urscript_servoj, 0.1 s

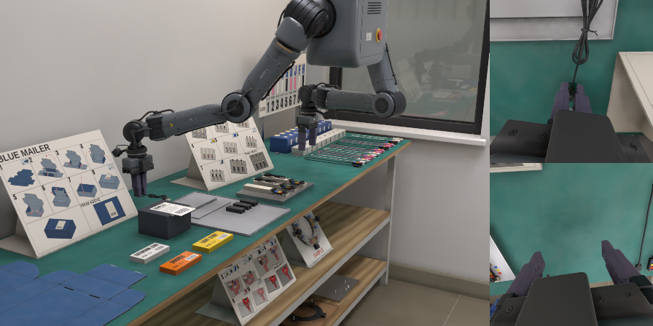R joints -30 -8 14 125 -3 -95 -13, 252 -300 911, 0 0 -100, 0 -100 0, 94. L joints 30 7 13 49 15 -83 139, 549 402 848, -7 1 -100, 21 98 -1, 12. Torso joints 587. Base. Camera -739 2018 1476, 47 -85 -25, -87 -48 1
servoj([-0.5158, -0.1421, 0.2365, 2.1849, -0.0505, -1.6518, -0.2248]) # right
rq_move(0) # right
servoj([0.5166, 0.1221, 0.2223, 0.8541, 0.2549, -1.4490, 2.4257]) # left
rq_move(224) # left
set_torso([0.587])
set_base([0.000, 0.000, 0.0000])

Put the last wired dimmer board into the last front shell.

servoj([-0.5172, -0.1426, 0.2377, 2.1859, -0.0506, -1.6515, -0.2260]) # right
servoj([0.3336, 0.0956, 0.1675, 1.1732, 0.1740, -1.5855, 2.2424]) # left
rq_move(237) # left
set_base([0.000, 0.000, 0.0001])
